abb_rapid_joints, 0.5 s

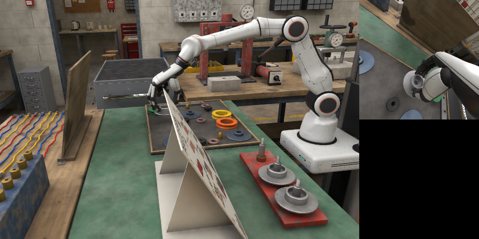R joints 13 22 83 -2 46 -28, 755 -108 84, -1 0 -100, 100 -3 -1, 46, tips 21 33 176, 34 100 178, 9 101 178, -14 58 81, -31 58 73. Torso joints 348. Base. Camera 854 1090 501, -12 -92 -37, -99 14 -3
MoveAbsJ [12.5,21.7,82.9,-2.1,46.0,-28.1], vmax, fine, tool0;
g_MoveTo 46.1;
Set_thumb [21.2,33.1,176.4];
Set_index [34.0,99.6,177.9];
Set_middle [8.6,101.3,177.8];
Set_ring [-14.2,58.3,80.6];
Set_little [-30.7,58.5,73.2];
Set_torso [347.5];
Set_base [0.0,0.0,0.0];

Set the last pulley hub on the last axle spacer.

MoveAbsJ [2.4,8.2,97.0,-11.1,44.5,-12.4], vmax, fine, tool0;
g_MoveTo 31.5;
Set_thumb [24.2,63.1,168.3];
Set_index [32.0,84.0,174.0];
Set_middle [8.1,86.5,173.4];
Set_ring [-15.0,61.6,79.1];
Set_little [-30.6,59.4,72.4];
Set_base [0.1,0.0,0.0];
